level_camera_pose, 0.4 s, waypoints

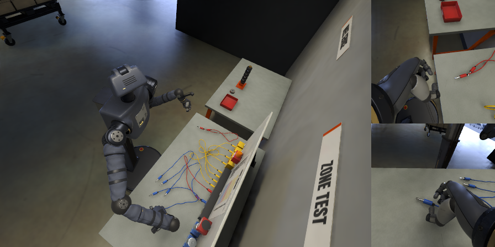R -76 1268 132, -36 91 -18, -44 1 90, 14, tips 18 26 107, 17 68 108, 7 44 74, -9 40 66, -21 39 59. L 163 1173 947, 30 79 -53, -34 -43 -83, 14, tips 17 -27 107, 17 -67 108, 6 -44 74, -10 -40 66, -21 -39 59. Base. Camera 1311, 9 82 57, 99 -11 0
R481817283464591482456501590014t500500500i500500500m500500500r500500500l500500500 L541793487530579447466457417014t500500500i500500500m500500500r500500500l500500500 B500500500

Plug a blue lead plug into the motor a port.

R477827285465592481454500589014t500499500 Lt500500499i500500501l500500499
